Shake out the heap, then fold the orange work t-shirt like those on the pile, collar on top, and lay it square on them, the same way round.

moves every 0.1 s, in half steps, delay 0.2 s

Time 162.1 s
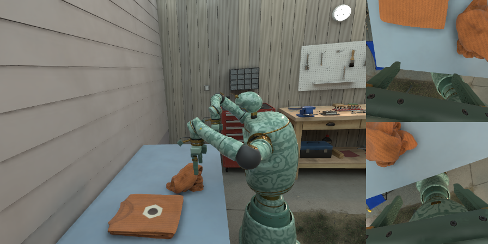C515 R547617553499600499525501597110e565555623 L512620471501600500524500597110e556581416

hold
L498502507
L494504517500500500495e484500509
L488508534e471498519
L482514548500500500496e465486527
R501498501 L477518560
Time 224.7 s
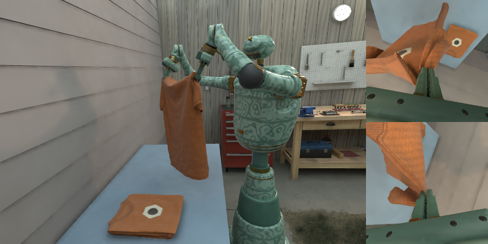C515 R466509582450582471430442458002e525518634 L516509498456587525488521403003e564508434

hold
hold
hold
hold
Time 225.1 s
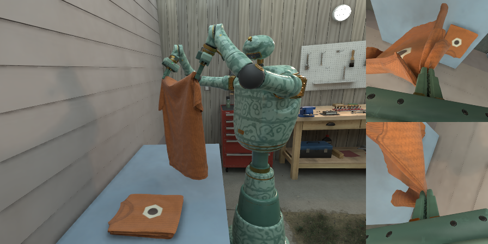C515 R466509582450582471430442458002e525518634 L516509498456587525488521403003e564508434

hold
hold
hold
hold
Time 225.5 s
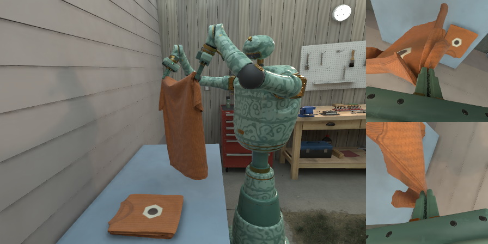C515 R466509582450582471430442458002e525518634 L516509498456587525488521403003e564508434

hold
hold
R496500496501496501500 L506500500501498499500
R489500488504494504500 L508500500504496496500
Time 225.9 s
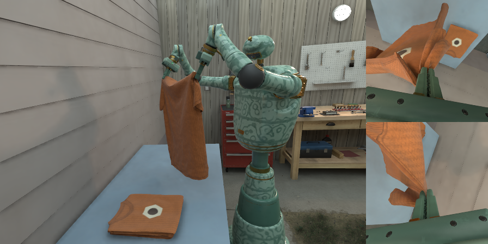C515 R466509582450582471430442458002e525518634 L516509498456587525488521403003e564508434

R482502481508490506500 L510502499506492495500
R475504474510486507500 L513504499509490492500
R468504469511484509500 L517506500510488490500
R467504465512482510500 L518506502512486489500
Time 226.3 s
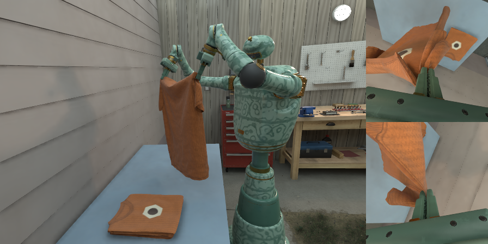C515 R463510579450582471434442452002e523519632 L518510498458587526493525403003e565508433

R467506462512480510500 L517506503513486488500
R467506462512480510500 L515506505513486488500
R467504459514482512500 L515506505513484488500
R469504458514482512500 L515506505513484488500
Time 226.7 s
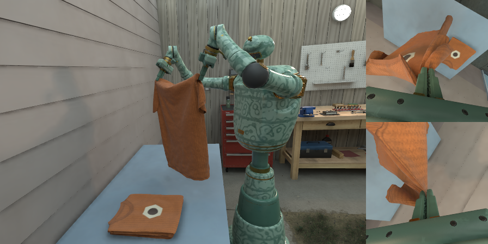C515 R455512571449581471446444438002e518520622 L522512498463588530505534406003e566508431

R469504458512480510500 L514506506512486489500
R470504457512480510500 L511506509512486489500
R469504455514480512500 L511506512513484488500
R469504455514482512500 L514506512513484488500
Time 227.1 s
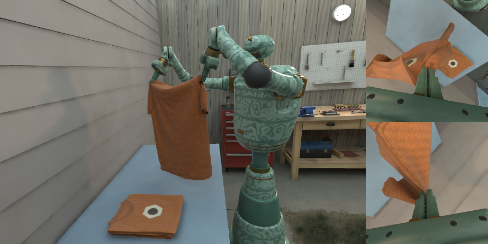C515 R448513562448580472460447425002e515521612 L524513500468588534519541411003e568508429

R470504454512482510500 L514506512513486490500
R473504451512480510500 L512506513513486490500
R473504451514480512500 L509506516513484488500
R474502453514482512500 L508506514513484488500
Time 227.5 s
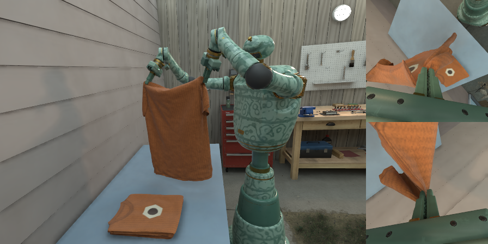C515 R440515550447580472477454414002e512520598 L527515503471587540535548419003e569509428

R477504453512482510500 L507506516513486488500
R480504453512480510500 L505506514513486488500
R480502453512480510500 L504506513512486489500
R480502453512480510500 L502506514512486489500
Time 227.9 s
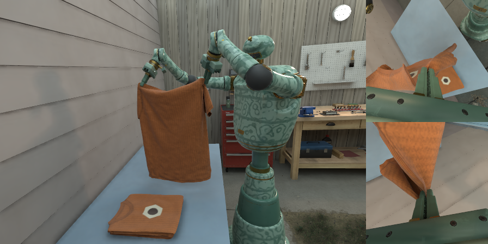C515 R435517541445579472491461408002e513517590 L528516506475586544547551428003e568509427

R480502453514482512500 L502506514513484488500
R481502454511482512500 L500506514512484489500
R484502457510482510500 L498506513512486492500
R487500466511486509500 L500504511512490492500
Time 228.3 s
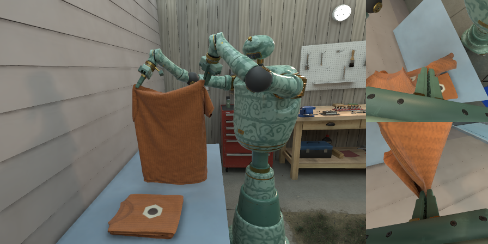C515 R431518530444578472508471405002e514513580 L528518509477584549560552439003e568511427

R491498473507490507500 L500502508507492493500
R496498482505492506500 L500500506504494496500
R499498493 L500500503503496497500
hold
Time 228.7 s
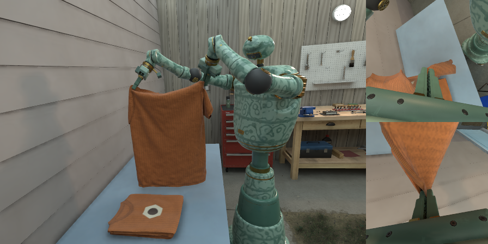C515 R428519522443577470519477404002e518507570 L528519511478582553567552447003e568513427

L501500501
R500498500
hold
hold
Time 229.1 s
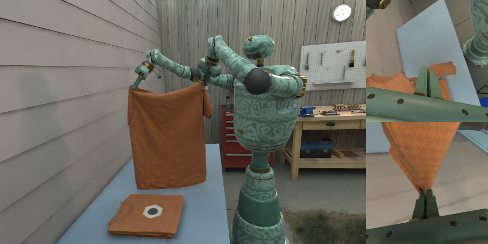C515 R428519522443577471520478404002e519505568 L527519511478582553568552448003e568513427

hold
hold
hold
hold
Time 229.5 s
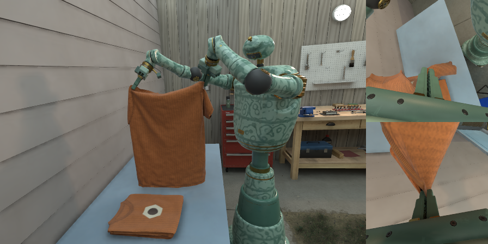C515 R428519522443577471520478404002e519505568 L527519511478582553568552448003e568513427

hold
hold
hold
hold
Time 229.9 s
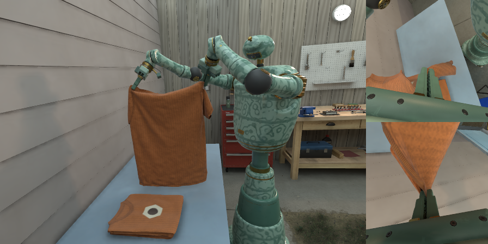C515 R428519522443577471520478404002e519505568 L527519511478582553568552448003e568513427

hold
hold
hold
hold
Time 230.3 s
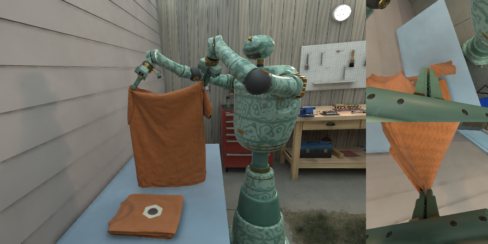C515 R428519522443577471520478404002e519505568 L527519511478582553568552448003e568513427

hold
hold
hold
hold
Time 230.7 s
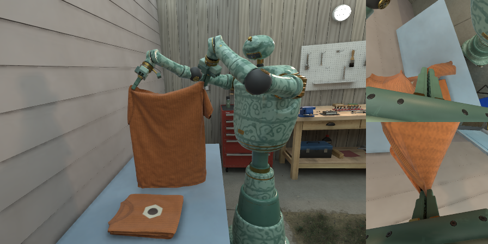C515 R428519522443577471520478404002e519505568 L527519511478582553568552448003e568513427

hold
hold
hold
hold
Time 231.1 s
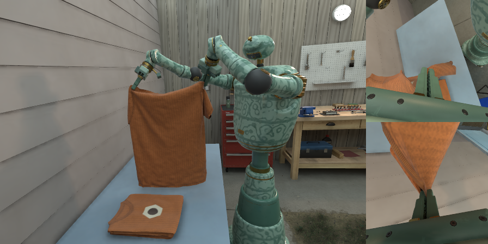C515 R428519522443577471520478404002e519505568 L527519511478582553568552448003e568513427

hold
hold
hold
hold
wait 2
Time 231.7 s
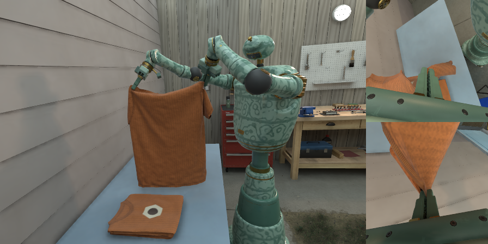C515 R428519522443577471520478404002e519505568 L527519511478582553568552448003e568513427

hold
R509506497 L508506500
R517516498 L517514498e503518492
R521526499 L520522498
R523534501499498499500 L523530501
R517540506 L514538506499500501500
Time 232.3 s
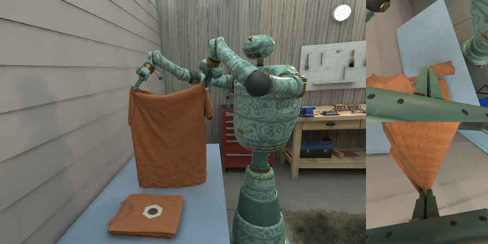C515 R430521521442576471520479404002e517510572 L530521511478582553568552448003e568515427

R504538513499498499500 L502538514
R487538524499498499500 L488538525
R476538533497498497500 L476536533
R472536540 L471536536
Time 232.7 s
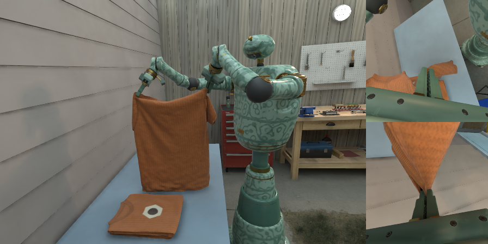C515 R431531524443577470521477405002e513522580 L531531514478582553567552448003e567522427

R472534540 L473536539500498500500
R481536538497500500500 L481536538
R488536536 L485536536
R490536537497498497500 L489536538
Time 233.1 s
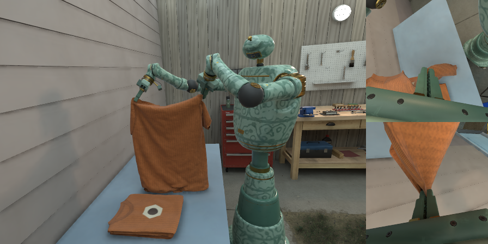C515 R426538532445577468521476405002e513525583 L525538521478582553568552448003e563526432

R490536539 L490536539
R493536539497498500500 L493536539
R496536540497498500500 L495538541
R496536540497498497500 L497536541
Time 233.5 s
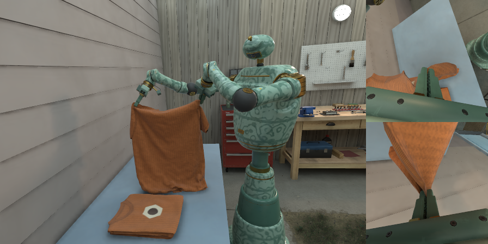C515 R423546540446577466521474406002e512530589 L522547529478582553568552448003e559531438

R497538541497498497500 L499536540500500500500
R499538540 L499536540
R502536540496498498500 L500538538
R503538538 L503538538
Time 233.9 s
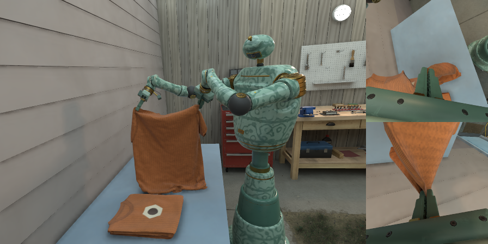C515 R422555549447577464522472407002e513536596 L521555538478582553568552448003e556536445

R503538538 L503538538e493534534
R503538538499500499500 L503536538e495532532
R505538537 L503536538
R505536537499498499500 L505538537
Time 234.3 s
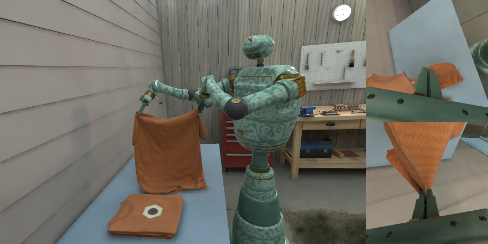C515 R422564558448577462522470407002e515543603 L522564547478582553568552448003e554542452

R505538540 L505538537
R505538540497500500500 L506538538
R506538538497500500500 L506536538
R507538537499498499500 L506538538
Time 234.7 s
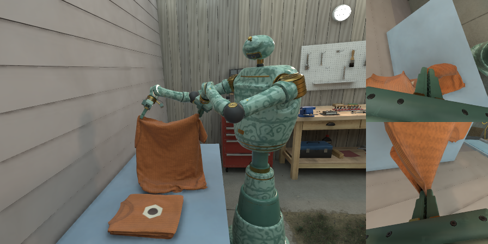C515 R423572566449577461523469408002e517548609 L522572556478582553568552448003e554548459

R506538538 L505538537
R506538538499500499500 L506538538
R507538540 L507538537
R509538538499498499500 L509538538
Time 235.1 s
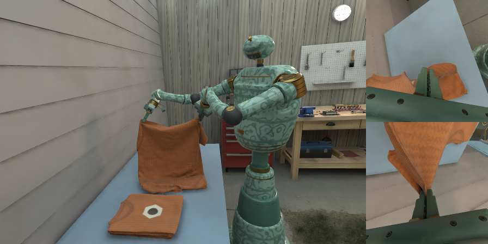C515 R424581575450577460523467408002e520552614 L523581564478582553568552448003e554553466

R509536538497498500500 L509536538
R509534536 L508534534
R508530529499500499500 L508530529
R506520521 L508522520
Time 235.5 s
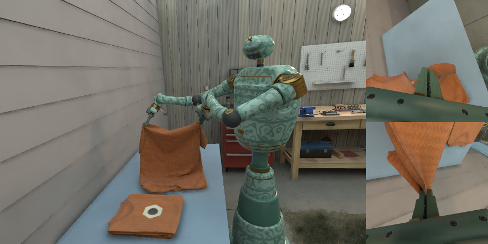C515 R426589583451577459523466409002e523556619 L525589573478582553568552448003e555558474

R505514514 L505514514
R504506507 L504506507
hold
hold
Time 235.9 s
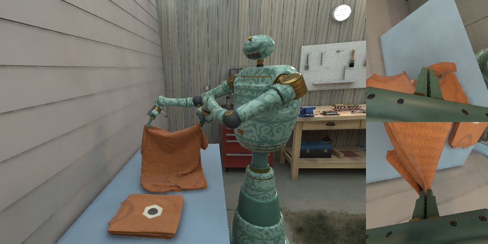C515 R427594588451577458523465409002e525558621 L526594577478582553568552448003e557561479

hold
hold
hold
R500500497 L499500499
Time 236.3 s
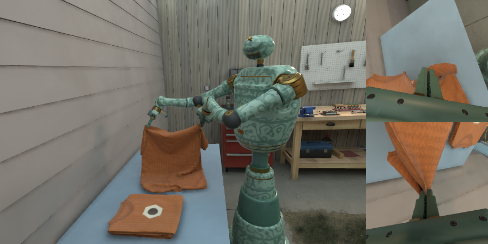C515 R427594588451577458523465409002e525558621 L526594577478582553568552448003e557561479

hold
R500498497
hold
hold
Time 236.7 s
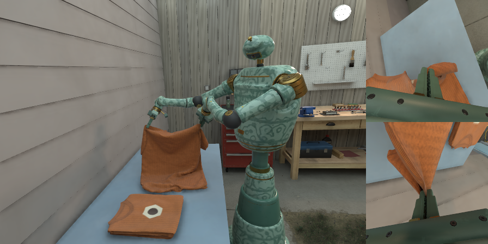C515 R427594587451577458523465409002e525558621 L525594577478582553568552448003e557561479

hold
hold
hold
hold
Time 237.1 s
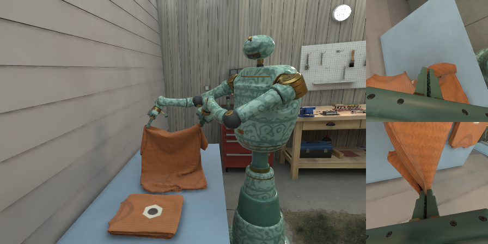C515 R427594587451577458523465409002e525558621 L525594577478582553568552448003e557561479

hold
hold
hold
hold
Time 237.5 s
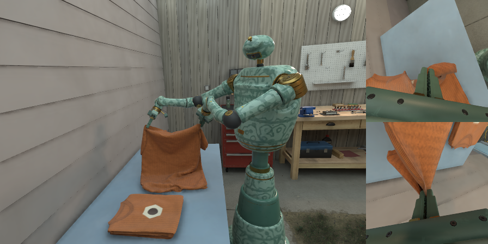C515 R427594587451577458523465409002e525558621 L525594577478582553568552448003e557561479

hold
hold
hold
hold
hold
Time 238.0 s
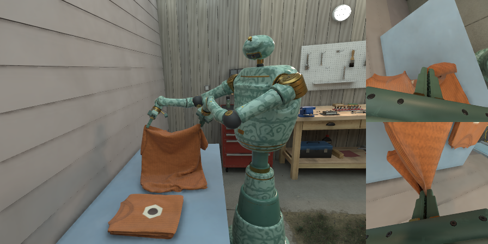C515 R427594587451577458523465409002e525558621 L525594577478582553568552448003e557561479

R501500501504498499500
R501500501510498499500 L503498500
R500500503518498499500 L504500502
R498500504523496498500 L503500503
R500502506528494498500 L503500503
R500502506531496498500 L503500503
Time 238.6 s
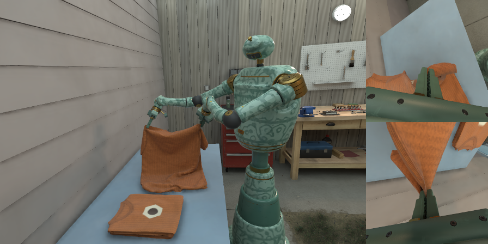C515 R427594588452580464524472407002e524557620 L526594577478582553568552448003e557561479

R500502506533496497500 L506500503
R500500506533494497500 L506500503
R498500507534496498500 L504500504
R500502508534496498500
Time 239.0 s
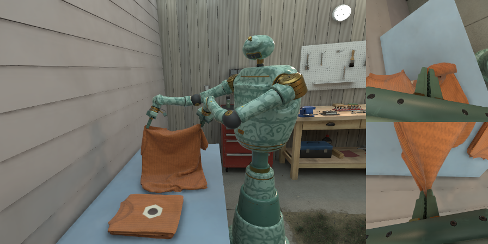C515 R426595589456587481527493404002e521553616 L526595578478582553568552448003e557561479

R500500508534496498500 L503500503
R500498506533496497500 L506500503
R498498507534496495500 L506500503
R497498506534494498500 L504500504
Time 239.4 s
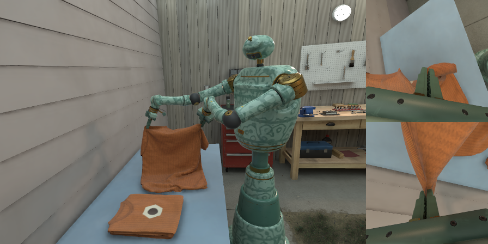C515 R426596591458591502530516406002e518551610 L527595579478582553568552448003e557561480

R500498506534494498500 L504500504
R498496507534496498500
R498496507533496497500 L504498504
R498494507533496497500 L504500504
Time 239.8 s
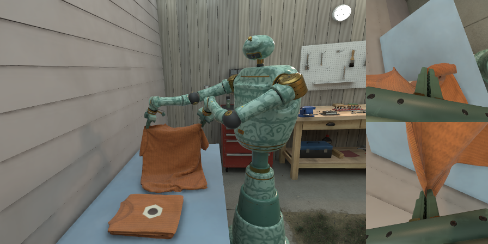C515 R426596592460589523535538414002e516548603 L527595580478582553568552448003e557561481

R500496506531496498500
R498496504527496499500 L504500502
R498496504520496501500
R500496503513498499500
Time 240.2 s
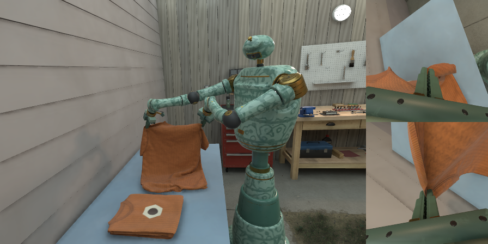C515 R425596594461581544539558429002e515546592 L528595581478582553568552448003e557561481

R501498501507500499500
hold
hold
hold
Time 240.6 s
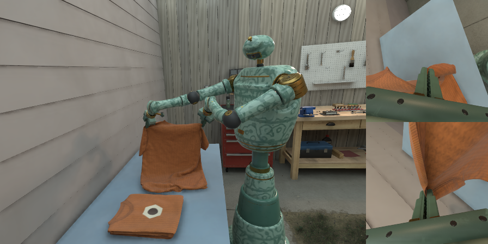C515 R425595594461577550540564434002e515545590 L528595581478582553568552448003e557561481

hold
hold
hold
hold
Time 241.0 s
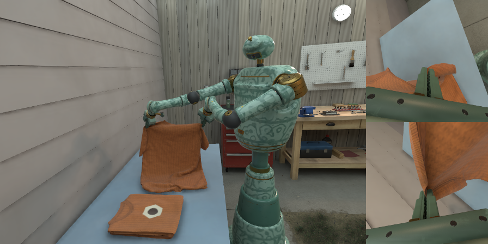C515 R425595594461577551540564434002e515545589 L528595581478582553568552448003e557561481

hold
hold
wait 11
B499497500
B496492500
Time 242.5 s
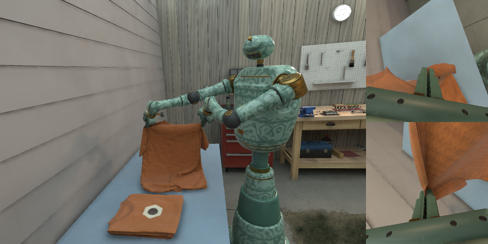C515 R425595594461577551540564434002e515545590 L528595581478582553568552448003e557561481

B493485500
L503500506 B490479500
B488474500
B486469500
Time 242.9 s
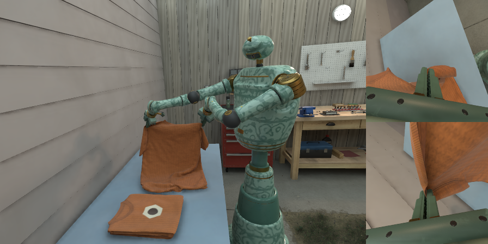C515 R426595599461577551540564434002e515545593 L529595585478582553568552448003e558561485

B484466500
B483464501
B483464500
B484465500
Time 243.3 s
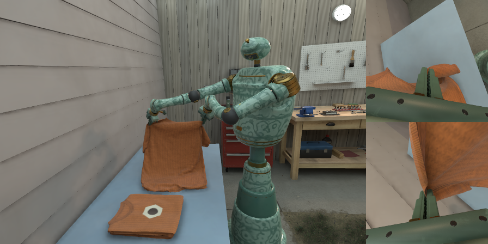C515 R428595614461577551540564434002e517545608 L531595601478582553568552448003e559561500

B484466500
B486469500
B488474500
L501498499 B491480500
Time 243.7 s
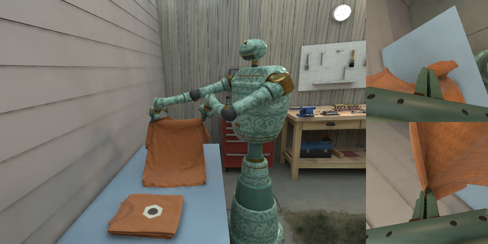C515 R430595631461577550540564434002e519545625 L533595618478582553568552448003e562561517

B493486500
B496493500
hold
hold
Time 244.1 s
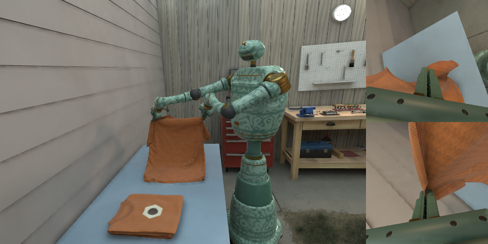C515 R431595640461577550540563434002e521545635 L534595627478582553568552448003e563561527

hold
hold
hold
hold
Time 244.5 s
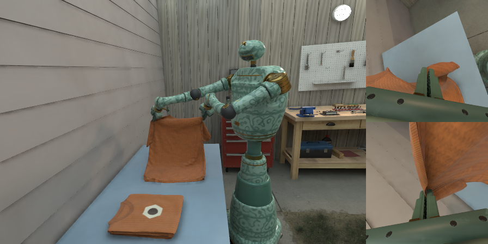C515 R431595639461577551540564434002e521545635 L534595626478582553568552448003e563561527

hold
hold
hold
hold
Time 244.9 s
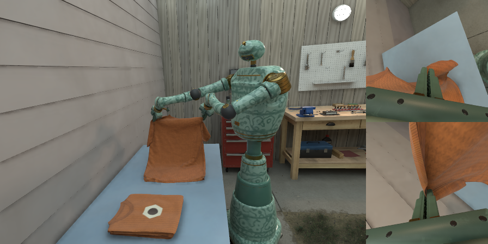C515 R431595640461577550540564434002e521545635 L534595627478582553568552448003e563561527

hold
hold
hold
hold
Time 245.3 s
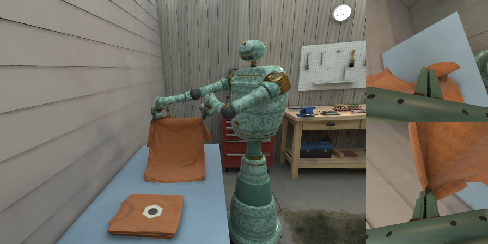C515 R431595640461577550540564434002e521545635 L534595627478582553568552448003e563561527

hold
hold
hold
hold
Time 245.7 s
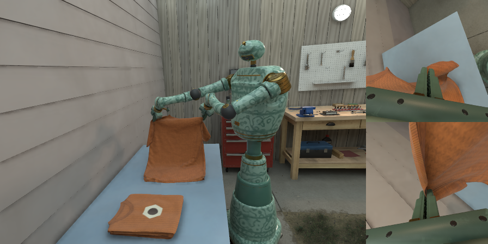C515 R431595640461577550540564434002e521545635 L534595627478582553568552448003e563561527

hold
hold
hold
hold
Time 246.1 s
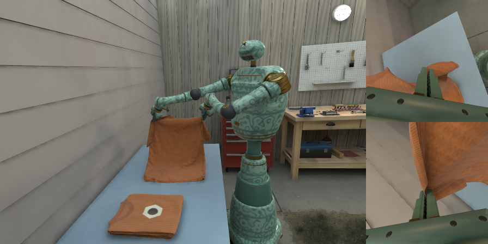C515 R431595640461577550540564434002e521545635 L534595627478582553568552448003e563561527

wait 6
R501504499 L501504499
R501516499e500522500 L501516499e493506496
R500530500e500544503 L500530500e487516495
R499544501e500556503 L500542500e489528497
R499552501e500554500 L500550500e492534497
R501548499e499552501 L500546500e493534496
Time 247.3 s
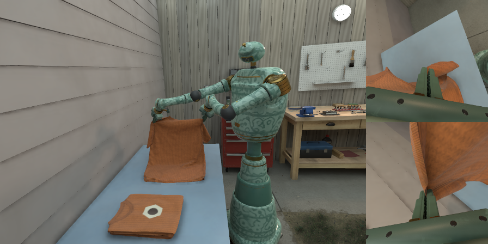C515 R431601640461577550540563434002e521553635 L534601626478582553568552448003e562565527

R501540499e498550504 L503538500e493534498
R501536501e498550507 L503536500e493534498
R501536501e498548507 L500538500e492532497
R500536500e497546506 L500536500e492530497
